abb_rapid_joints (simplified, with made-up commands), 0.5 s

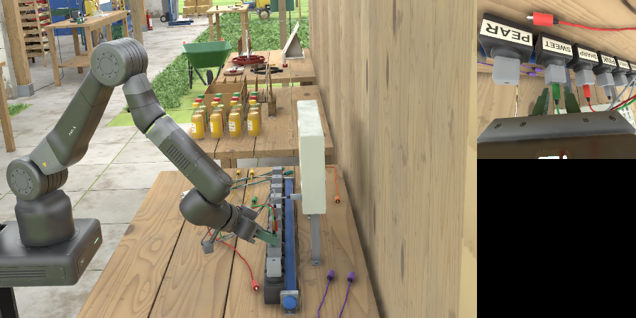R joints 21 52 81 83 40 64, 673 -92 122, 70 41 -59, -50 87 1, 28. Torso joints 503. Base. Camera 742 -1509 794, -9 95 -31, 100 7 -7
MoveAbsJ [20.9,52.4,81.2,83.0,39.7,63.6], v10, fine, tool0;
g_MoveTo 27.6;
Set_torso [503.5];
Set_base [0.0,0.0,0.0];

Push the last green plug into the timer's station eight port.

MoveAbsJ [23.9,45.7,85.9,77.6,43.6,61.8], v150, fine, tool0;
